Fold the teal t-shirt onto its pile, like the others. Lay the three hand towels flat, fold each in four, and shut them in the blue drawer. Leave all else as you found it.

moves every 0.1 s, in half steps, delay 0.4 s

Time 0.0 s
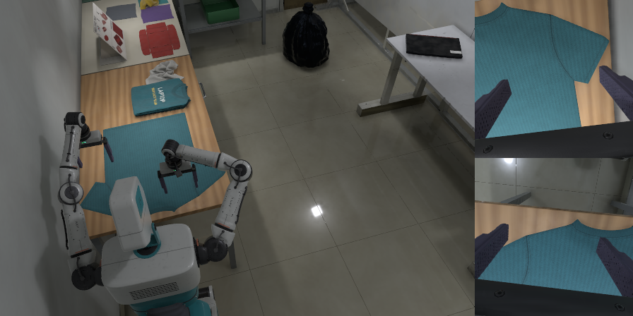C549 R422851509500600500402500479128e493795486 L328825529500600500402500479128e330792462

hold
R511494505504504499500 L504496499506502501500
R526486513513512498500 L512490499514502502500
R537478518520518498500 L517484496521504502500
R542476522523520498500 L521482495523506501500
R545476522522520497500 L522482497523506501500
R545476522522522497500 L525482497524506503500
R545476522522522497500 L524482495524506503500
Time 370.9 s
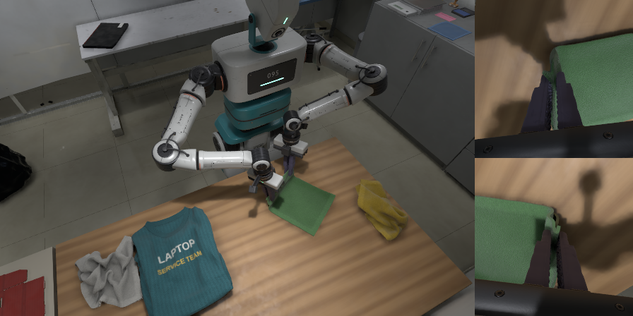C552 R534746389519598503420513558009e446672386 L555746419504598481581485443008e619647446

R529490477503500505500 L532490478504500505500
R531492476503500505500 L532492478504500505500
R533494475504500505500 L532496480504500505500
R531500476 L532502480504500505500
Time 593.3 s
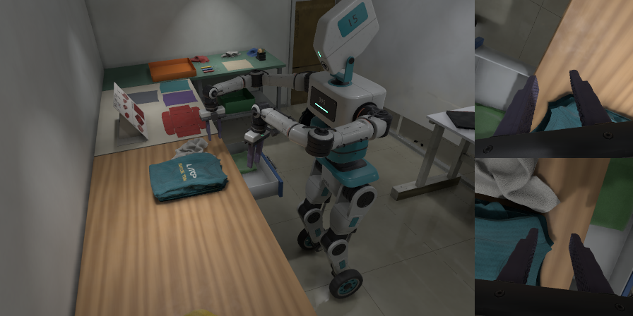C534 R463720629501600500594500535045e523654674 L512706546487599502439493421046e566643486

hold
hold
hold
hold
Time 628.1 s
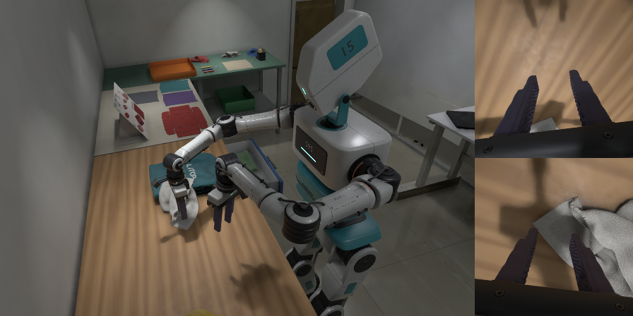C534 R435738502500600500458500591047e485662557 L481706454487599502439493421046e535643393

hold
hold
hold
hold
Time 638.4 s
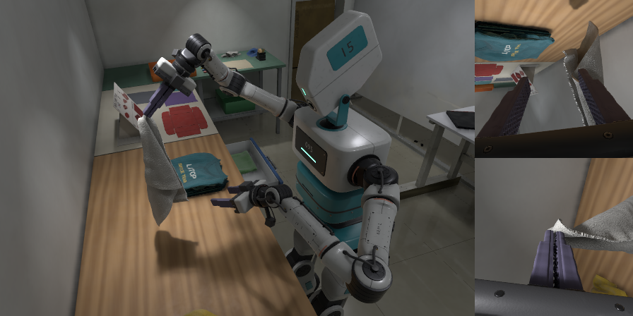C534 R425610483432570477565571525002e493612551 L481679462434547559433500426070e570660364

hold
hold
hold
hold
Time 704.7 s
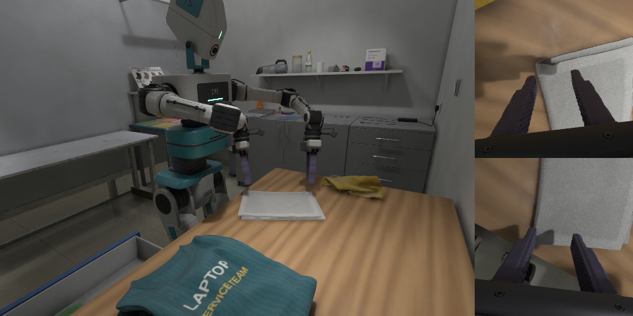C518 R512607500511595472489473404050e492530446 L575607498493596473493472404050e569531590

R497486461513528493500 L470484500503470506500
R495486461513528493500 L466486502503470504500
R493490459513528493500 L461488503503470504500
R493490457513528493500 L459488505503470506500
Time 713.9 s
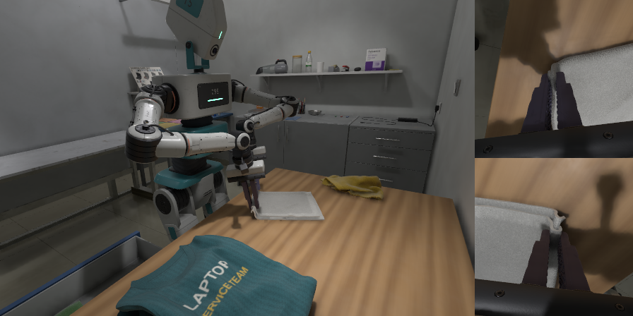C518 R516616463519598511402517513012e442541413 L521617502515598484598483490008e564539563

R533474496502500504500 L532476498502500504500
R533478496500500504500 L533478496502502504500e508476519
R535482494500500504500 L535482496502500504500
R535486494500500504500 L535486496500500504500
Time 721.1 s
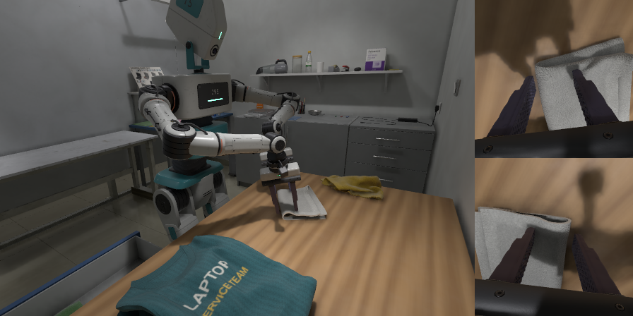C518 R545619459520597512402519509054e463542421 L548619497518597485598481494055e567535573

hold
R500502500502500500494 L500502500500500498494
R502502500502500498489 L502502500498500496489
R504502498500500496500 L504500500498500496500
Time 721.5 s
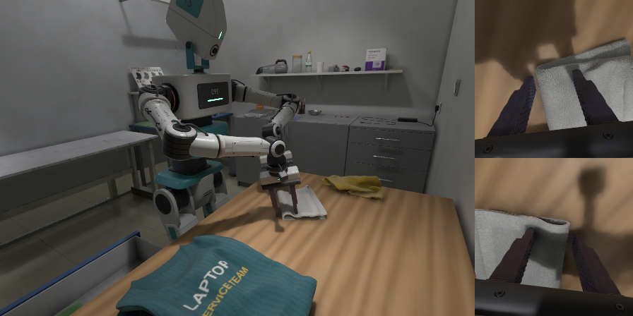C518 R545622459521597512402520509054e463543422 L548622497518597485598481494055e567537573

R506500499498500496483 L506500501500500496483
R506500499499500494500 L508500499500500496500
R506502501501500494490 L508502499499498494478
R506502501501500494500 L508500499499498492500
R506502501499500494497 L506500501501500492473
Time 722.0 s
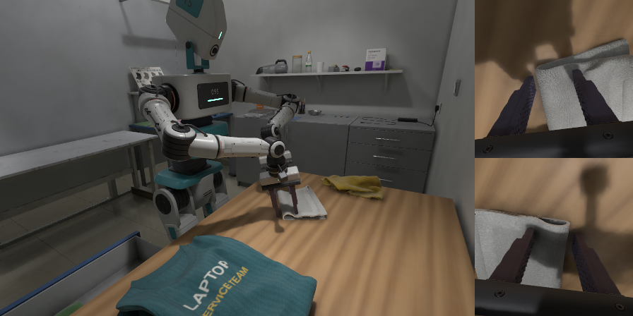C518 R545622459522597512403521509054e462543421 L548622497521597484597478494055e567537573

R506502499499502492500 L506502499499500492500
R506502499499502490493 L504502498499500492490
R506500499499500488500 L504502500499500490490
R506502499499500488494 L504504500499500488493
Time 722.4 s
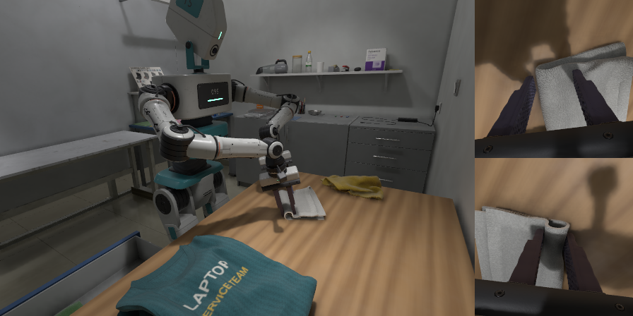C518 R546622459526596512404526509029e461543421 L549622497525596484596474495049e566537572

R508500499499502492500 L506502501501500492500
R508500499498502496492 L506502501500498496491
R506500499 L506502501
R504500498500500500493 L504504500500500500492
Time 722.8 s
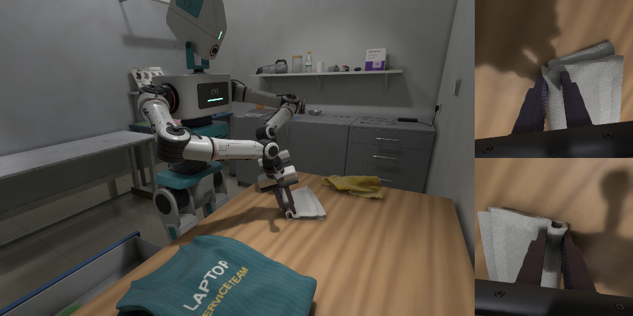C518 R548622459534594511406533509021e458544420 L551622497532593484594467495021e566537570

R504500498500500500493 L506502501502500500492
R504500498500500500494 L506504501502500500493
R502502498500500500494
R502502500500500500494
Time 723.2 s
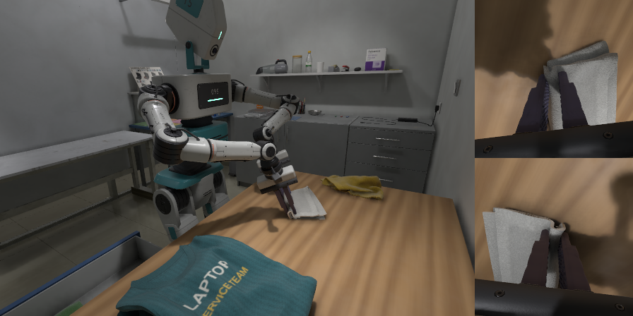C518 R549622459538592510408537510012e457545419 L552621497537592484593462496014e566537569

R500502500
hold
hold
hold
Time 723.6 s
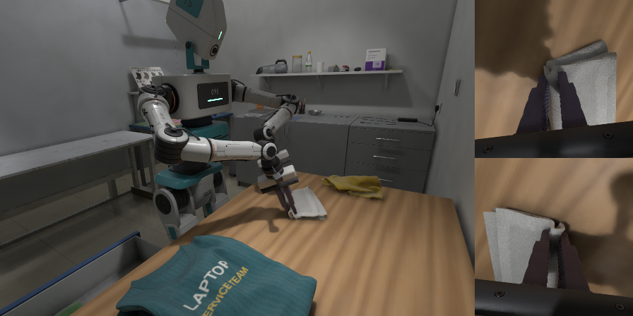C518 R549621459538592510407537510012e458545420 L552621497537592484593462495014e566537569

hold
R508486499 L508488501
R514470498 L514474500
R516460498 L516464500500500502500
R516456498498500498500 L516458500
R516452500 L516452500e507468509
R516448498 L516448500e507464509
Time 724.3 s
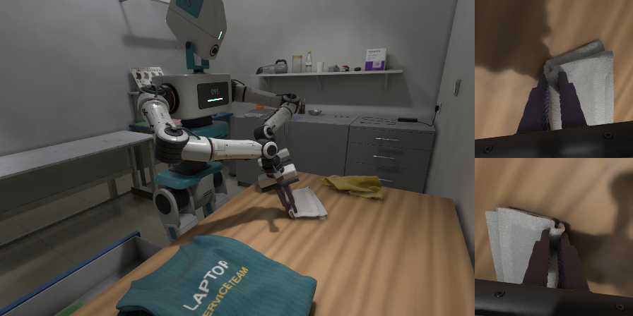C518 R550619459538592511407537510011e458544420 L553619497537592484593462495013e566537569

R516444498500500502500 L516444498e507466511
R518438498 L518440498500500502500e505464511
R518432498500500502500 L518434498502500504500
R516428498500500502500 L518428498
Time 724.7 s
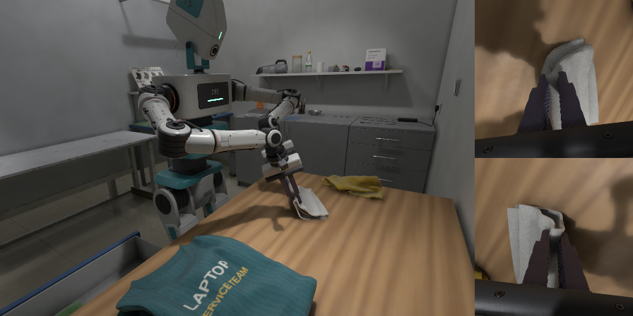C518 R554609459538592510408537509011e460541419 L557610497536592484593463495013e567531572

R514430498502500504500 L514428500500500502500
R510432499 L510432501500500502500
R504438500500496502500 L502438502502496502500
R498442502500494502500 L496442502502494502500
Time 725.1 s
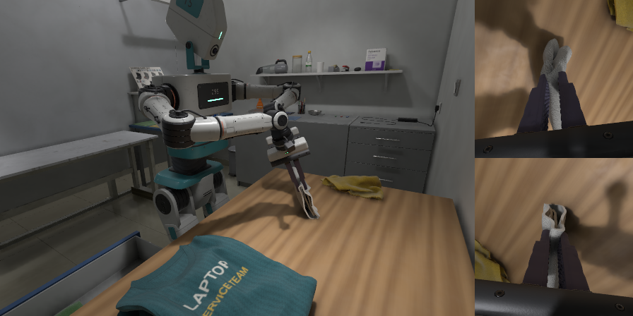C518 R558595458537593510407536509011e464534420 L561596496534593484594465495013e569523574

R494444503500494502500 L490444503500492502500
R491446505500492502500e500466498 L485446506500492502500
R487450507500492502500 L477450509500492502500e495468493
R483452506500492504500 L471452509500492502500
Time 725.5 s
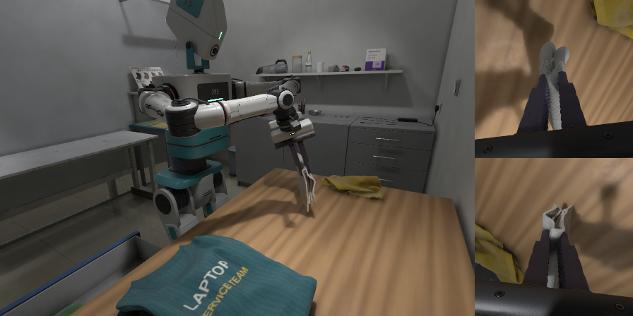C518 R559581458534593511406534508011e467527421 L562581497532593485594467497013e569516576

R479454510500492504500 L467454510502492502500
R479458510500492502500 L465460510502494504500
R487474507 L477474505500496502500
L492492503
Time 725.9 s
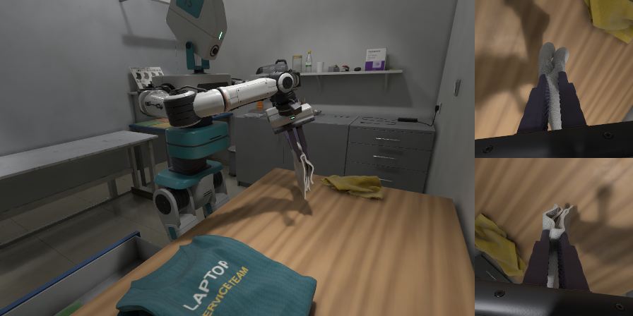C518 R557569459532594513405532503011e468521420 L558569498532594486595468502013e568510576

R500502500
hold
hold
hold
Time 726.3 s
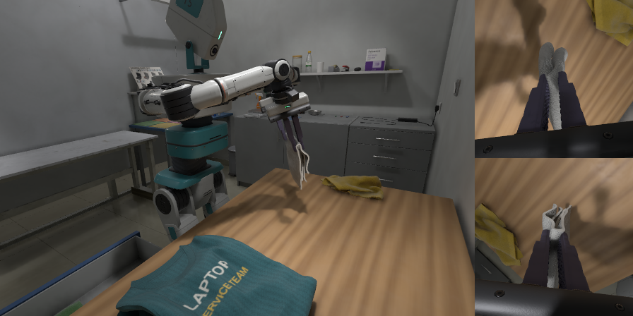C518 R553562461531594514405531499011e467517420 L552562500531594487595469505013e567505574

hold
hold
B499500500
B495500500
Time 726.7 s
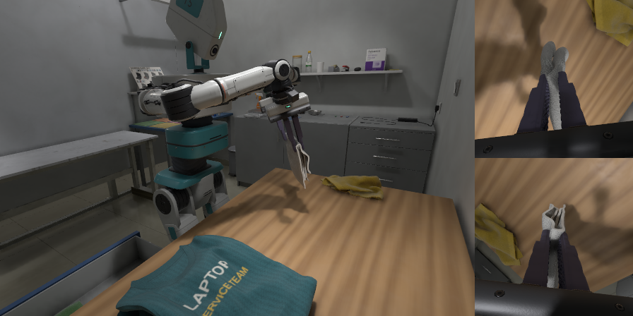C518 R553562461531594514405531499011e467517420 L552562500531594487595469505013e567505574

B486500500
B476500500
B467500499
B459500499
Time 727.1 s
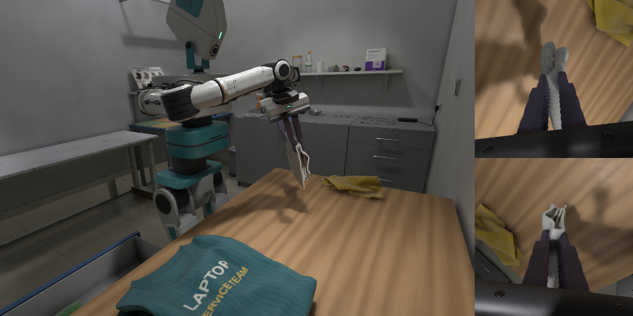C518 R553562461531594514405531499011e467517420 L552563500531594488595469505013e567505574

B452500499
B446500499
B441500499
B437500499
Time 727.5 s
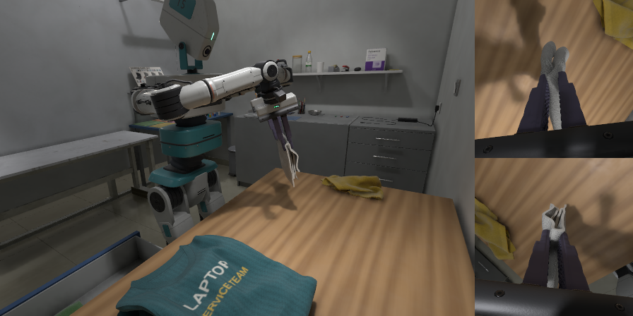C518 R543562467531594514405531499011e459517425 L542563506531594487595470505013e559505579

B434500499
B432500499
B432500499
B433500499
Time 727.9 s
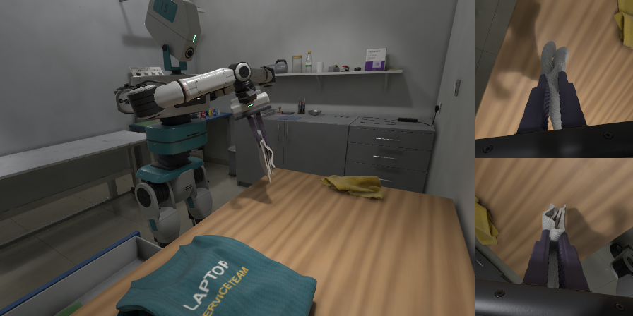C518 R523562480531594514405531499011e439517438 L522562519531594487595469505013e540505591

B435500499
B439500499
B444500499
B449500499
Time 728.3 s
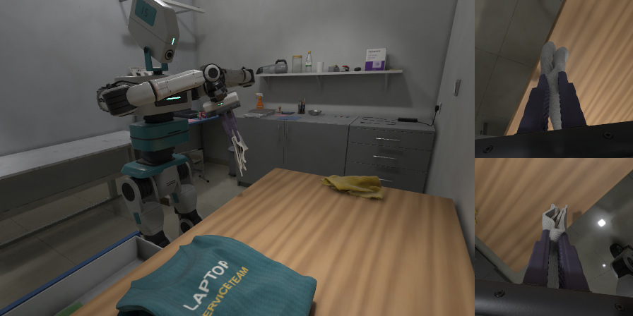C518 R494562498531594514405531500011e407517458 L493562537531594487595469505013e509505611

B456500499
B464500499
B473500500
R502502498500498502500 B482500500
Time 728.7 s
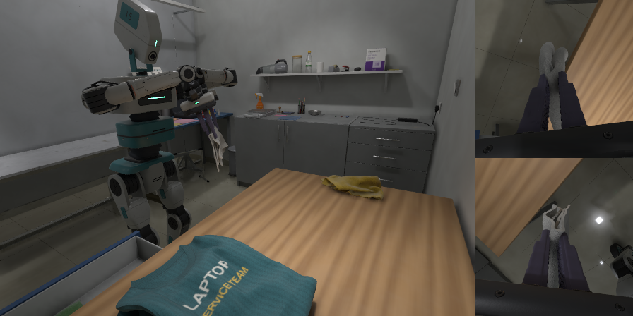C518 R475562511531594514405531500011e390517469 L474562549531594487595469504013e492505622

B491500500
B498500496
B500500486
R500500498 B500500473
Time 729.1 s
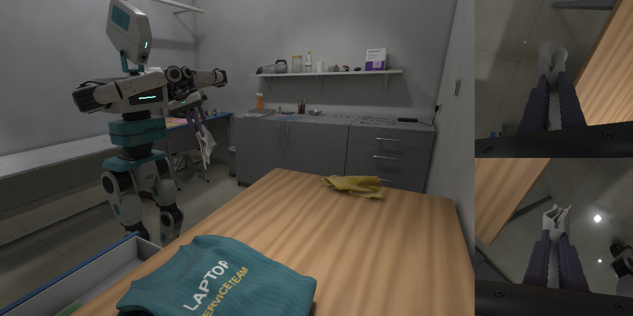C518 R462562519531594514405531500011e376517478 L461562557531594487595469504013e478505630

R496498498 B500500460
L496498498 B500500448
B500500439
R498500498500502500500 B499500432
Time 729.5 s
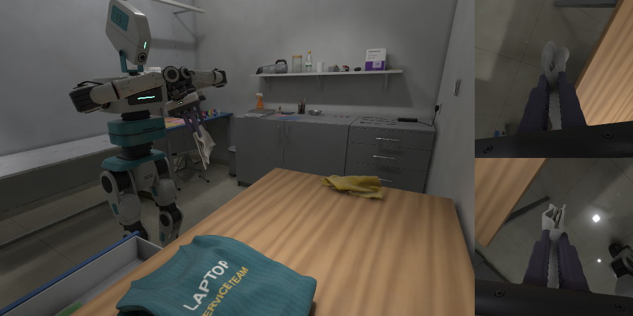C518 R459562516531594513405530502011e373516479 L460563555530594486595470501013e477505630

B499500428
B500500426
L500500500 B500500427
B500500431
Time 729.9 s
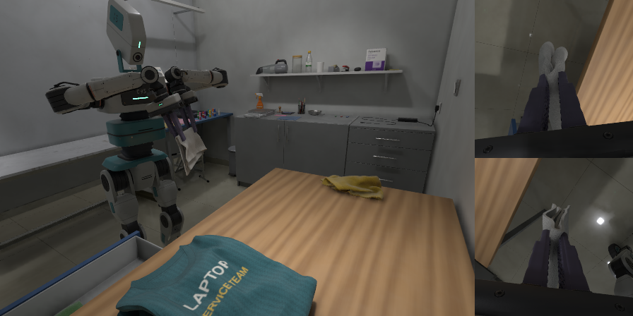C518 R443562501532594508406531517011e354516478 L450562538528594482594470486013e480505611

B500500437
R500500500500502500500 B500500445
B500500455
R502500500 B500500468
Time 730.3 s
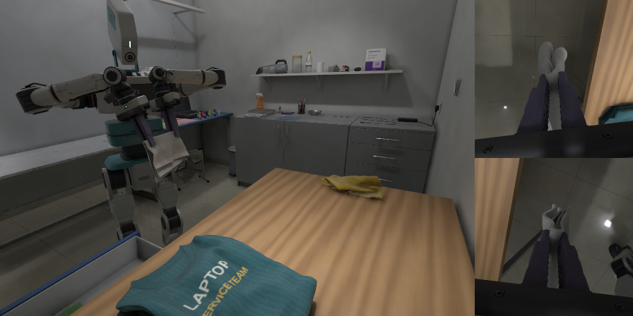C518 R418562484533594500413531538011e325516483 L433562520523594476589470466013e478505584

L502500502 B500500481
B502500493
R502500500 B509500500
B521500502
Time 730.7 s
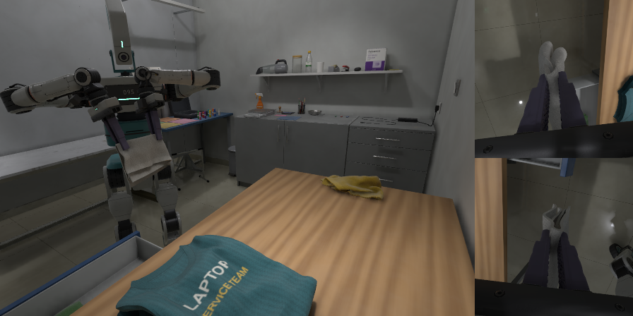C518 R398562476533594495420531552011e305517490 L419562509519594473582469452013e473505564

R502502496 L502502496 B535500501
R502504496502500500500 B547500500
B555500500
B560500501
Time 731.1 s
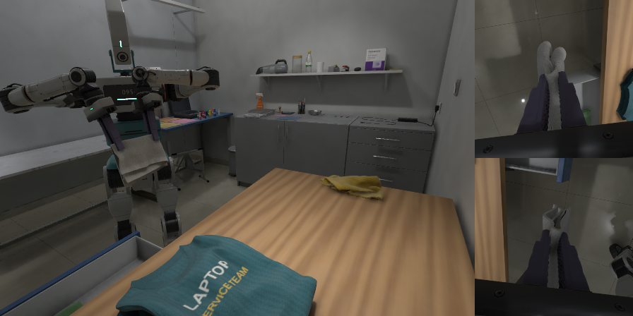C518 R397562474533594493421531553011e302517490 L418562506518594472581469450013e472505559

B562500501
B560500501
B555500501
B548500501
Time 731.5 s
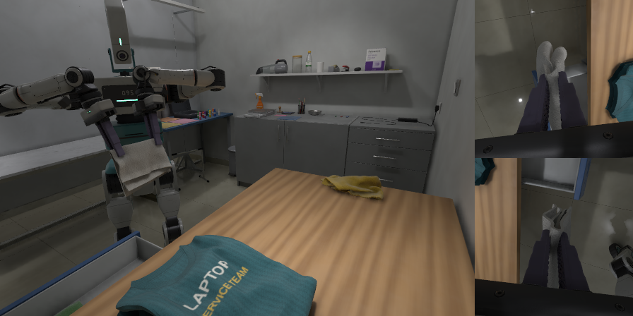C518 R405562454533594494421531553011e310517473 L426562486518594472581469451013e480505541

B538500500
B525500500
R498496502 B512500500
hold
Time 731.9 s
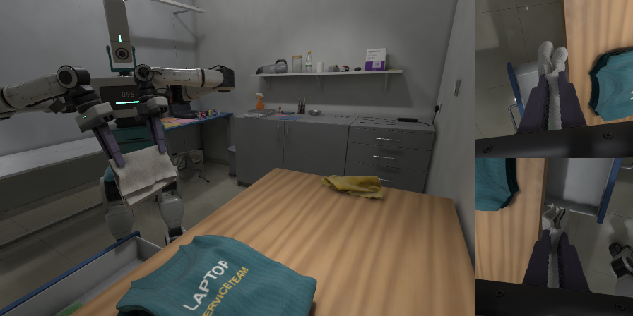C518 R416562430533594495421531553011e320517448 L436563462518594472582470451013e490505517

hold
hold
hold
hold
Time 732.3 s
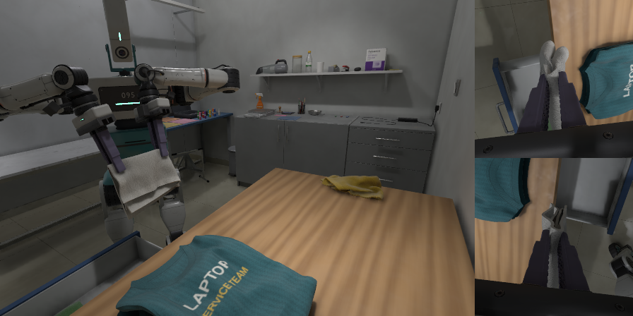C518 R419562421533594495421530553011e325517437 L440563453518594472582470451013e495505506

hold
hold
hold
hold
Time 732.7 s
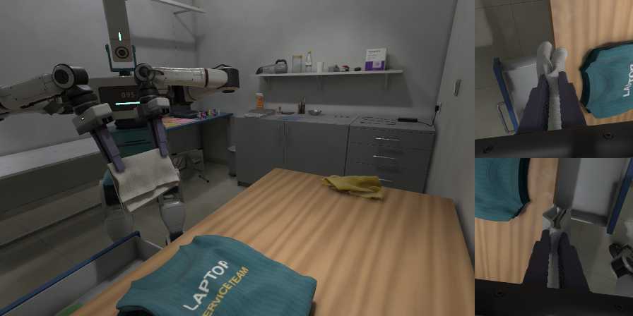C518 R419562421533594494421531553011e325516437 L440562454518594472582469451013e494505506

hold
hold
hold
hold
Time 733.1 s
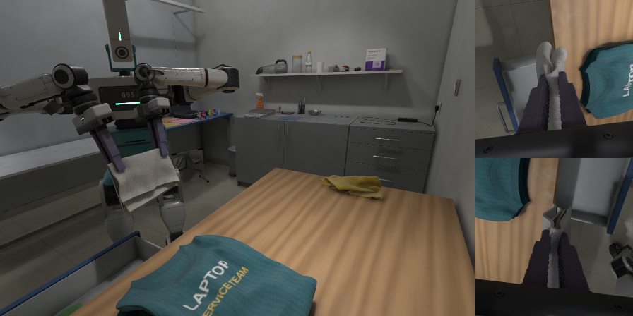C518 R419562421533594494421531553011e325516437 L440562454518594472582469451013e494505506

hold
hold
hold
hold
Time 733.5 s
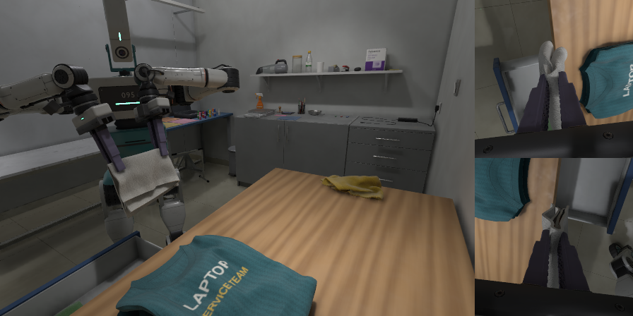C518 R419562421533594494421531553011e325516437 L440562454518594472582469451013e494505506

hold
hold
hold
hold
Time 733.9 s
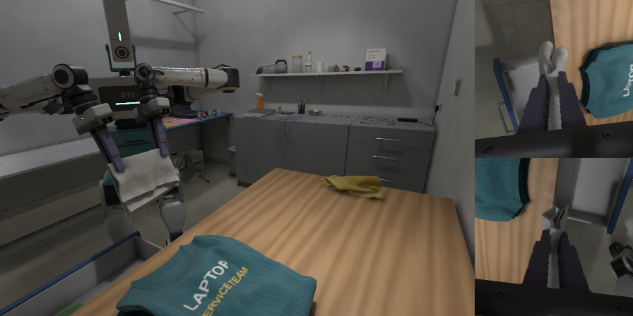C518 R419562421533594494421531553011e325516437 L440562454518594472582469451013e494505506

R483510476 L481510476
R464522451 L464520451
R457530442 L459528443
R462528447 L460528447
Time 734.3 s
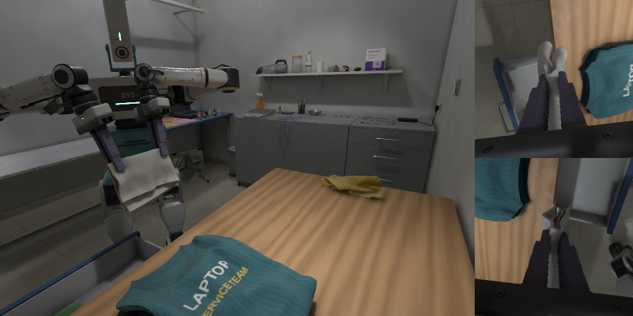C518 R419562421533594494421531553011e325516437 L440562454518594472582469451013e494505506

R467528454 L465528454
R469530458 L471530458
R472534462 L474532463
R478534467 L476534467
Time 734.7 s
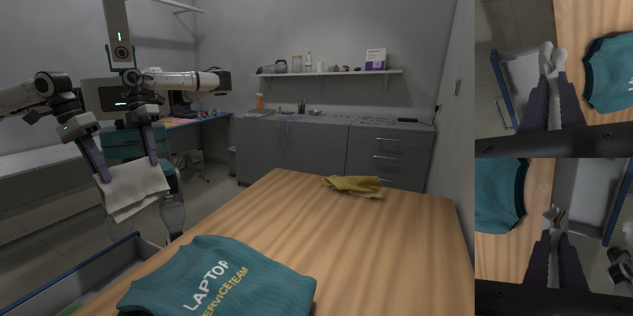C518 R412567412533594495421531553011e320519437 L433567444519594473582470451013e487507500

R482534470 L479536471
R483538474 L483536474
R485540476 L485538476
R485540478 L487540478e479514489
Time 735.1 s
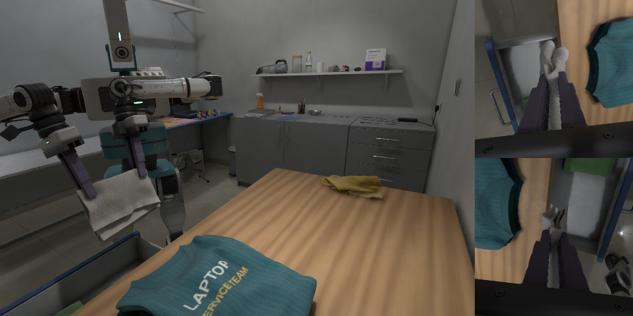C518 R406574403533594495421531553011e317522438 L426574435519594473582470451013e479511493

R490542483 L490544483
R493544487 L493544489
R499546494498500498500 L499546494498500498500
R502546496497500496500 L502548496498500496500
